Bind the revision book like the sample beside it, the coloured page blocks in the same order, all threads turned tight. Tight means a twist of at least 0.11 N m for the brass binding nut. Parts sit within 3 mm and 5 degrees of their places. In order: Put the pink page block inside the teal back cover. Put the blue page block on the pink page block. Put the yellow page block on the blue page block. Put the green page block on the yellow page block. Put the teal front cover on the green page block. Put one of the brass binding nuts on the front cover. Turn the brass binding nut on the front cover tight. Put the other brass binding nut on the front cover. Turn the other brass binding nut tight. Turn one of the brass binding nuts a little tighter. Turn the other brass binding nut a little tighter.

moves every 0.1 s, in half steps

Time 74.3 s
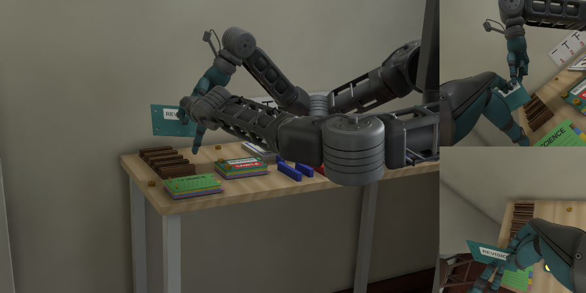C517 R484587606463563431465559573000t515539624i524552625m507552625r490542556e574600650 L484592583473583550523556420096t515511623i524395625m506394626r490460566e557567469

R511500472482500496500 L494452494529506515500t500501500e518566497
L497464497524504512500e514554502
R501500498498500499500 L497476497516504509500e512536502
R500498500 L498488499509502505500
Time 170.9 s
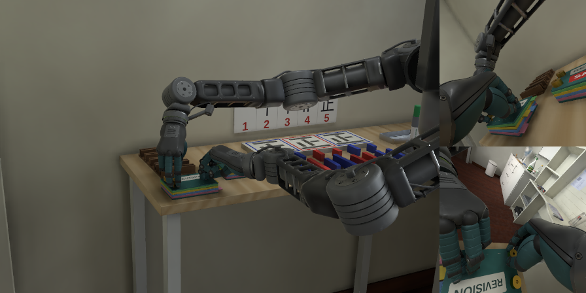C517 R476623574500600500487500401011t514534624i524558625m506562625r490543556e557577636 L494623586442574535563567462000t515451622i525450626m507449626r490459562e564590474

Rt502511497i498493498
R503500499t502510497
Rt502509497i498494498m500496498
R503500499t502508498m500498499
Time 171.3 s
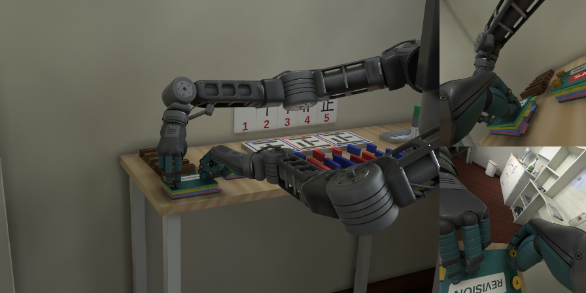C517 R476623574500600500487500401011t515534624i523558625m506561624r490543556e557577636 L494623586442574535563567462000t515451622i525450626m507449626r490459562e564590474

Rt502507498i499495498
Rm500497499
Rt502508498
hold
R501502498
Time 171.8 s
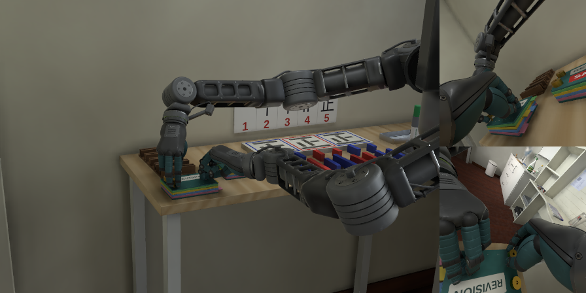C517 R476623574500600500487500401012t515533624i523558625m506562624r490543556e557577636 L494623586442574535563568462000t515451622i525450626m507449626r490459562e564590474

R501504498
R501506498
R502506501
hold
